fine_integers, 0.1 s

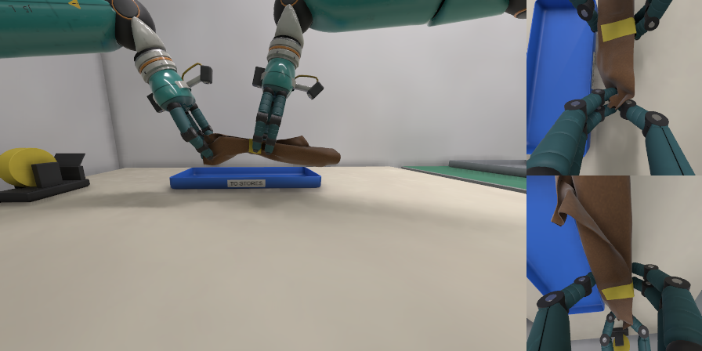R 537 -10 109, -1 22 -97, -100 5 2, 42, tips 0 -30 146, 12 29 147, -12 28 147. L 535 102 96, 7 -46 -88, -100 0 -8, 0, tips 0 6 146, 12 -4 148, -12 -3 146. Base. Head -1 12. Camera 183 -2 118, 98 -2 -20, -2 -100 0
53666,-1024,10903,-20506,21651,2557,4180,0,-3010,14558,1152,2911,14666,-1151,2849,14720,53525,10153,9632,19602,-20031,5642,0,0,605,14578,1152,-407,14772,-1151,-256,14586,0,0,0,-190,2016

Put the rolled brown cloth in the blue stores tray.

57040,521,11506,-20325,21353,2169,2684,0,-445,13671,1152,940,14114,-1151,890,14129,56898,11590,9936,19735,-20206,6148,0,0,-1826,13132,1152,1754,13611,-1152,1370,13682,0,-3,-3,-184,2021
